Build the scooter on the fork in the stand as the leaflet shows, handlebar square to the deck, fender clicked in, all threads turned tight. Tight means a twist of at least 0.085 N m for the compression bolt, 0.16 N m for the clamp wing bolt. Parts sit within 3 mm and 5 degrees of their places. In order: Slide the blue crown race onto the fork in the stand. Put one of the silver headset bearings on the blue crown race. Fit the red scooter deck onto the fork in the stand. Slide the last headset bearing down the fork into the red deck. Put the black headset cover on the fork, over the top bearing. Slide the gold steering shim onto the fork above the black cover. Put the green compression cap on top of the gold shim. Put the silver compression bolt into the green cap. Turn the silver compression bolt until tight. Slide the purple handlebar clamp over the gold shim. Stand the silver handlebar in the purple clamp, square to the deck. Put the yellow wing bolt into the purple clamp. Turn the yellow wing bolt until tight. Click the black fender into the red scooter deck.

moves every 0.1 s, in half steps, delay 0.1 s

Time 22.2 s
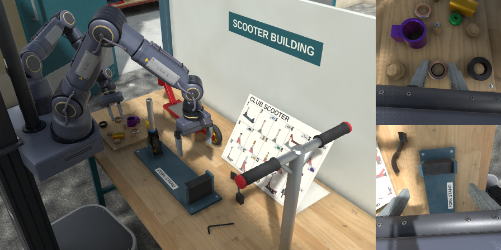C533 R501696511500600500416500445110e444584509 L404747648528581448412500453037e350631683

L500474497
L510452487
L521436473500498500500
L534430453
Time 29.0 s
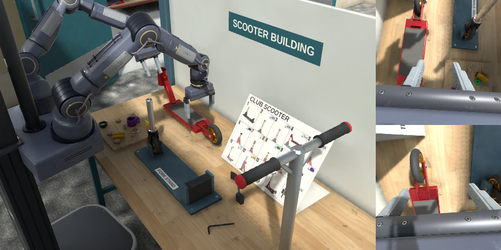C533 R507709592500600499416499445110e463602549 L458685645532581451417500445051e371601656

R474544597 L508500604507500504500
R474544600 L508502607507500504500
R477542594 L508504602507500504500
R477540588503500500500 L509504595507500504500
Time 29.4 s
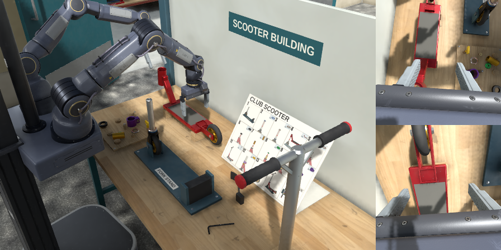C533 R502718613500600499417500445110e463612564 L460684667529585455417500445066e376610660

R482528565 L506502572506500503500
R488516541 L502500544504500501500
R495506517 L499498518
L499498504503500500500
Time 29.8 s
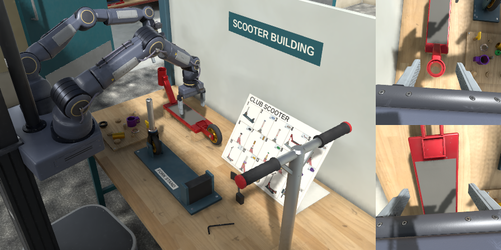C533 R498725628500600500417500445110e462621574 L462685683527587458416500445066e382623662

hold
R499498499
hold
hold
L498498496
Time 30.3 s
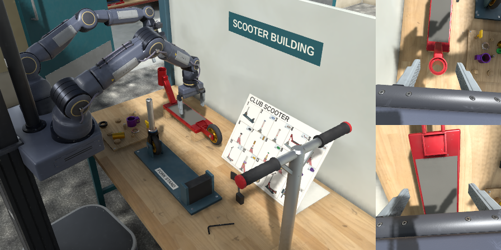C533 R498725629500600501417500445110e462621575 L462685684527587460416500445066e383624662

hold
hold
hold
R499506499 L498504496
R499516499 L500514494
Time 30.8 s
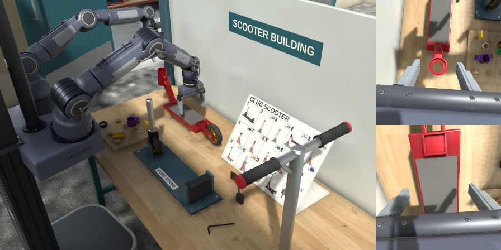C533 R498726629500600501417500445110e462621575 L462685684527587460416500445066e383624662

R499530499 L500528492
R499540499499500499500 L500538492
R499548499 L498542493
R499550499 L498544496
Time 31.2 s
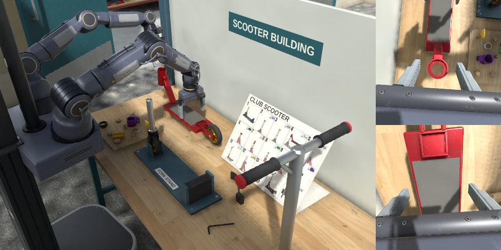C533 R498733629500600500417500445110e463626576 L463692683527587459416500445066e383625662

R499550499 L496542499
R499546499 L496540502
R499534499 L496528502
R499520499 L497518500
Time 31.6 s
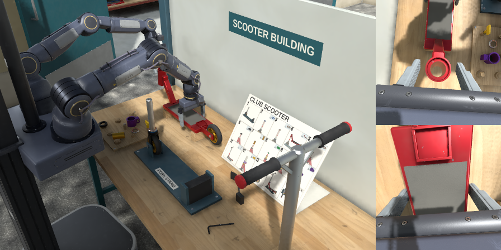C533 R498743629500600500417500445110e464634578 L463701683527587459416500445066e384629663

R499510499
hold
hold
R499498499500502500460 L497498497500500500460
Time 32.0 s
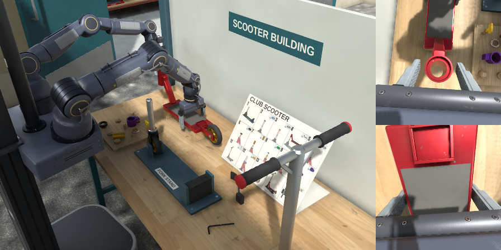C533 R498746629500600500417500445110e464636579 L462703683527587459416500445066e384631664

R499498499500502500460 L497498497500500500460
R499498499500500500460 L496498499500500500460
L497498500500500500460
R499498499500500500460 L499498499500500500460
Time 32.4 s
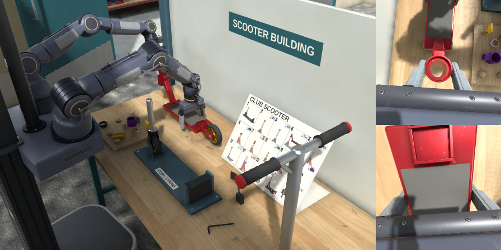C533 R498746629500600500416500445100e464636579 L462703683527587459416500445045e384631664

R499498499500500500490 L499498499500500500490
R499498499500500500490 L497498497500500500490
R499498499500500500490 L497498497500500500490
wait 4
R499488499 L497490497
R499478499 L497478497
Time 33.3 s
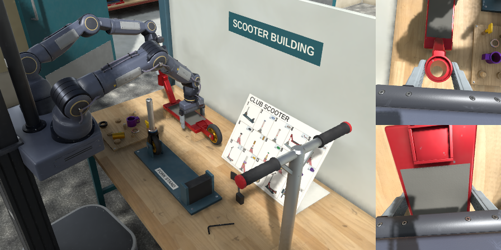C533 R498746629500600500416500445100e464636579 L462703683527587459416500445046e384631664

R499458499 L497460497
R498440493 L497444494
R501426479 L495436482497500497500
R503424459497498497500 L496438463
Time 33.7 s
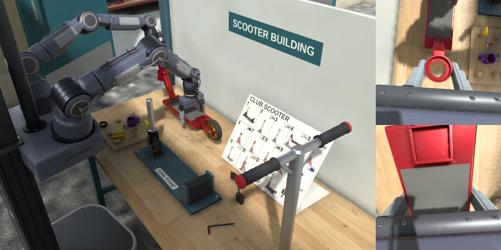C533 R498738628500600500416500445100e464631577 L463694682526588459416500445046e383627663

R506424439496498496500 L497442445496498496500
R505426425496500496500 L500444431494500497500
R505426416496500496500 L500446422494500497500
R507428415496500496500 L500446422494500497500
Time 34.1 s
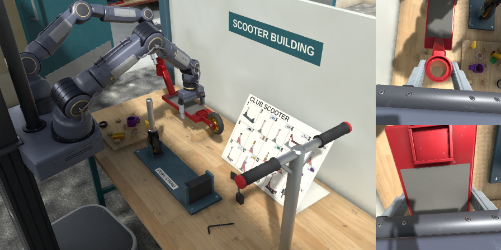C533 R499723614502600497416500445100e463615569 L463682670528586457416500445046e379614660

R507426415496498496500 L498446421493500496500e478456482
R505426416494498497500 L500446422493500496500e480460483
R504426418494500497500 L498446424494500497500e483462481
R504430418496500496500 L498448424494500497500
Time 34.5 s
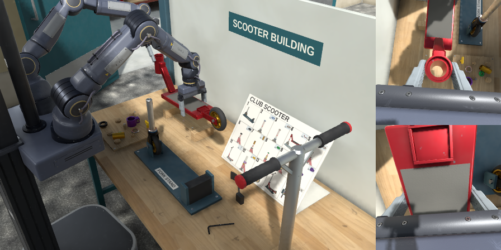C533 R501709596505600493416500445100e459601557 L463671654531583453416500445046e374603655

R506438412496500496500 L501456418496500496500
R509450409497500497500 L505464414497500497500
R512468406 L511480408497500500500
R516482399 L515490401
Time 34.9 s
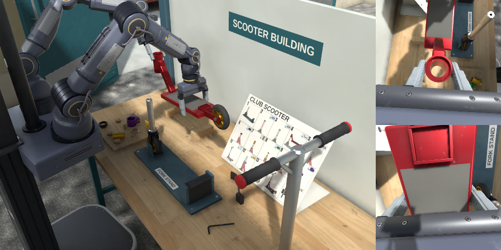C533 R503698578507599490416500445100e454591544 L464663636532581451416500445046e371595650

R517492398 L515498398
R516492399499500499500 L516498399
R516492396 L515498398499500499500
R515492401 L512498401
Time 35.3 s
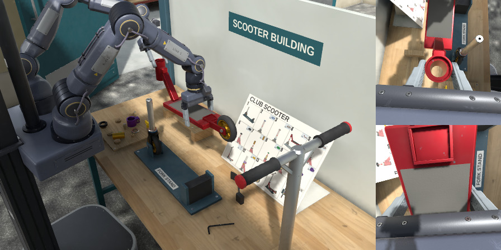C533 R507698556506599490416500445100e452588532 L468663614532581451416500445046e374591641

R508492402 L508496402
R499492405 L499496405
R480492414 L480496414
R461492424 L459496425
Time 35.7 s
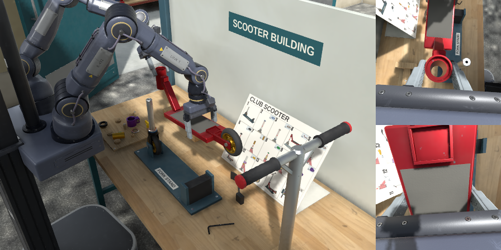C533 R508698535506599491417500445100e450586522 L470663593532581451416500445046e377589632

R449492432 L446496432
R448492439 L448496439
R458494454 L459496456
R472494471 L472496471
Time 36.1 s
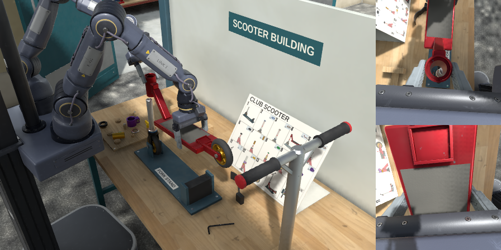C533 R498698521507599490417500445100e443582516 L460663579533581451417500445046e372583627

R487492488 L487498488
L493498496
R497492500
hold
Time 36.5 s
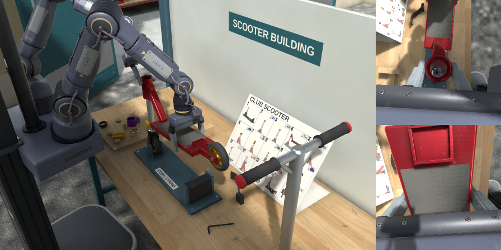C533 R496698519507599490417500445100e441581514 L458663577532581451417500445046e370581626

hold
R497494500 L497498500
R496498502 L496502502
R496504502 L496508502
R496510502 L496514502
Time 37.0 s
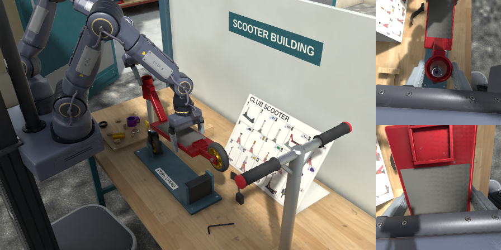C533 R496698519507599490417500445100e441581514 L458664577532581451417500445046e370581626

R497514500 L496520502
R496520499 L494526500
R496532499 L494536500
R496542502 L496546502
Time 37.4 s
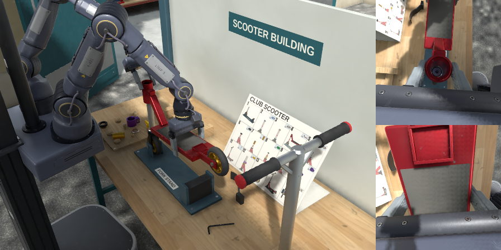C533 R496704518507599490417500445100e444583515 L457669577533581451417500445046e372583627

R497552500 L499556501e530528515
R497558500 L497562500
R497560500 L496566502
R497560500 L496566502
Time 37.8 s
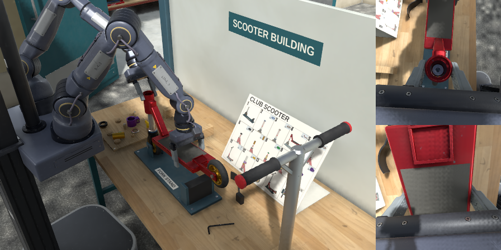C533 R496717519507599490416500445100e452589517 L458682577532581451416500445046e378588629

R497560500 L496566502
R496556502 L496560502
R497544500 L496548502
R497532500 L494536500
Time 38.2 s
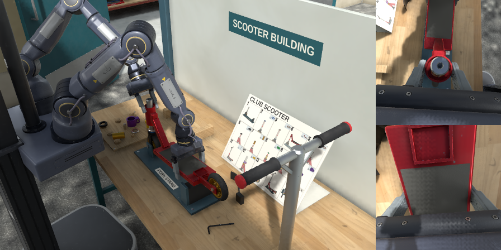C533 R496731519507599489416500445100e462599521 L458696577533581450416500445046e385595632

R496520499 L494526500
R496514499 L496520502
R497506500 L497512500
R499502501 L497506500
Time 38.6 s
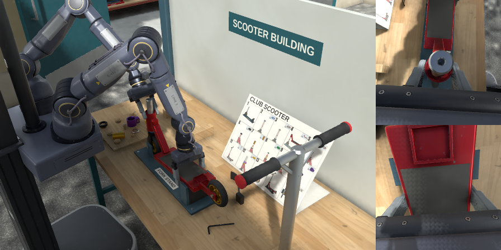C533 R496737519507599489416500445100e466604522 L457702577533580450416500445046e388600633

L496502502
hold
hold
R497500500501500501510 L497500500501500501521
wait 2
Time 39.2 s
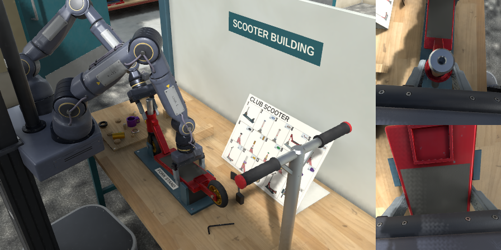C533 R496737519507599489416500445100e467605523 L457703577533580450416500445046e389601633

hold
hold
L497498500
hold
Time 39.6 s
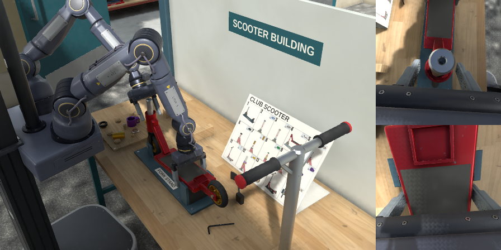C533 R496738519507599490417500445110e467605522 L457703577532581451416500445067e389601632

hold
hold
hold
L496498502
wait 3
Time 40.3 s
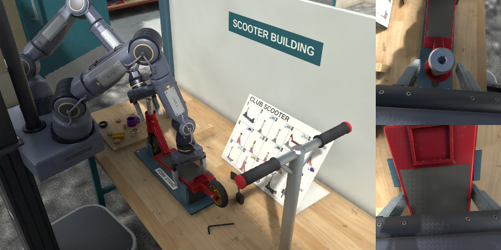C533 R496738519506599490416500445110e467605522 L457703577532581451416500445067e389600632

R497488500 L493490507
R497478500 L485482519
R497460503 L474472536
R497444503 L467472549
R494430500 L460486562500502500500
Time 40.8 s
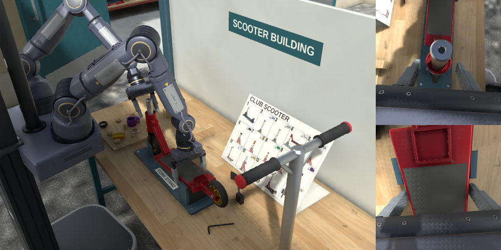C533 R496734519506599490416500445110e464602521 L455700581532581451417500445067e385598635

R490424496 L455508570500504500484
R484412490 L452528576500506500500e466522570
R479404488 L451542578500506500500
R477404486 L452552573500504500500
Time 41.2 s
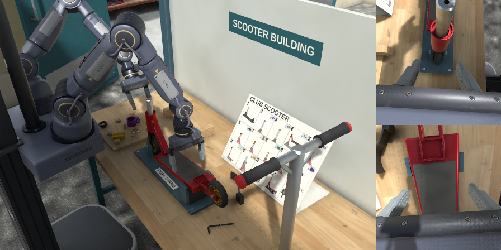C533 R494717518507599490417500445110e453590517 L446701596531581450415500447067e377598647

R477408486 L455558570500504500500
R481430488 L458564567500504500500
R487456493 L460568562500504500500
R494478497 L462570560500504500500
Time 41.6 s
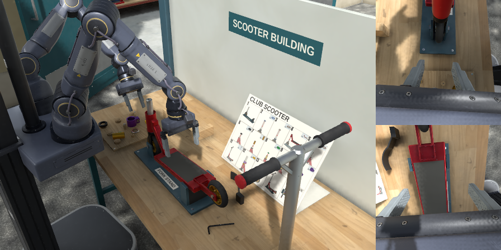C533 R490699515507599490416500445110e438580512 L437713611530581449414500450051e372607661

L466562556500504500500
L473546543
L481530526
L490514513
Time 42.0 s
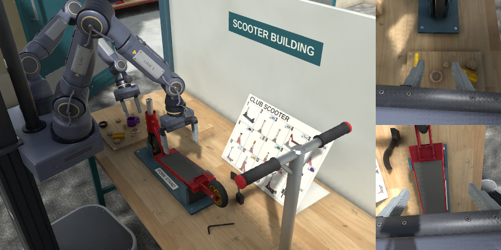C533 R490696515506599490416500445110e435579512 L430726623528580448412500452051e368617670

hold
hold
hold
L499508499501502499500
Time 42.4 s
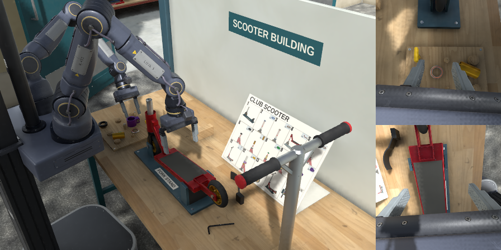C533 R490696515506599490416500445110e435579512 L429728624528581448412500452051e368619671

L499520499
L497540500
L497554500
L497560500501500501500
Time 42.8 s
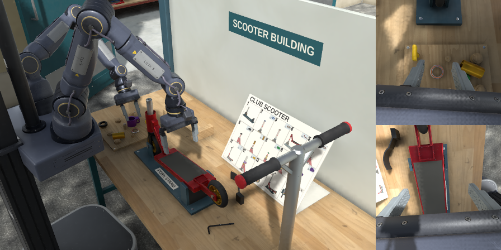C533 R490696515506599490416500445110e435579512 L429735624528581448412500453051e369623672

L499554499
L499548499
L497540500
L499526501
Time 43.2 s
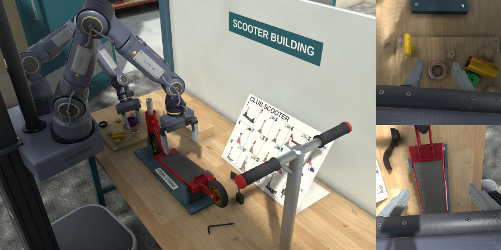C533 R490696515506599490416500445110e435579512 L429746624527581448412500453051e373633673

L497516500
L497508500
hold
hold
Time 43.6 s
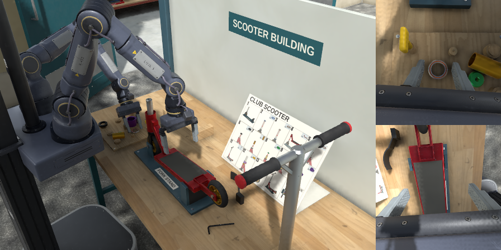C533 R490696515506599490416500445110e435579512 L429749624528581449412500453051e373637674

L499498499500500500495
hold
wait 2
L497498500500500500495
hold
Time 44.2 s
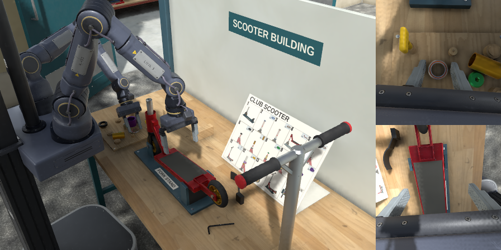C533 R490696515506599490416500445110e435579512 L429749624527581449412500453041e374637673

L499498499500500500495
hold
L500498500500500497495
hold
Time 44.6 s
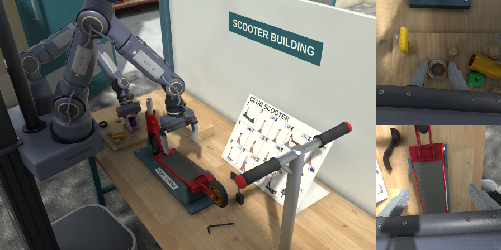C533 R490696515506599490416500445110e435579512 L429749624527581449412500453037e374637673

L497498500500500500500
hold
hold
L497486500
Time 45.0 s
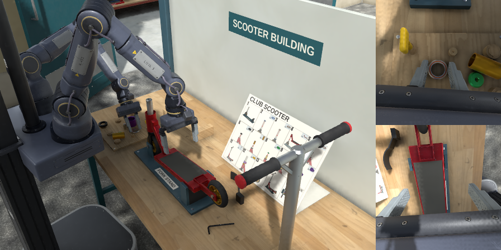C533 R490696515506599490416500445110e435579512 L429749624528581449412500453037e373637674

L499470499
L505444489
L511422477500498500500e498438482
L519406466500496500500
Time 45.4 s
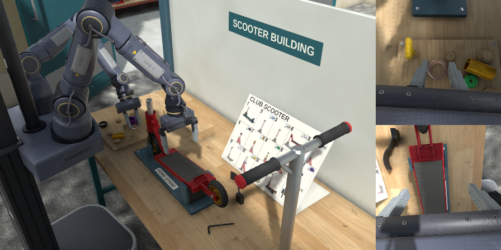C533 R490696515506599490416500445110e435579512 L430741622528581449412500453037e373631672

L524402457
L527400451499498501500
L529398453500496500500
L526398453499496499500
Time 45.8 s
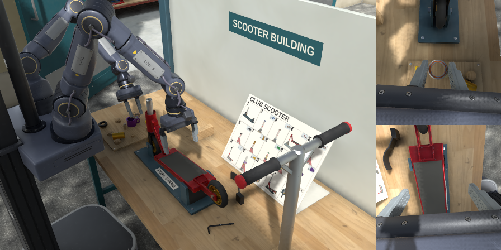C533 R490697515506599490416500445110e436579512 L436720613529581450413500450037e373613664

L524400454
L526398453499498499500
L527400454500496500500
L527396454e480444448
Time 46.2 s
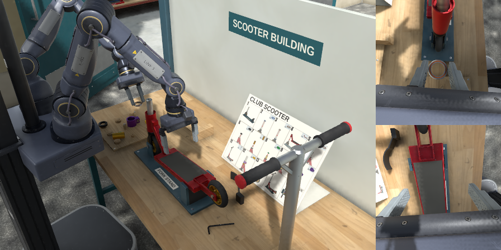C533 R490697515506599490416500445110e436579512 L442698603531581450414500448037e371597652

L527400454500498500500
L529412450499498499500
L533428443499496499500
L539460430
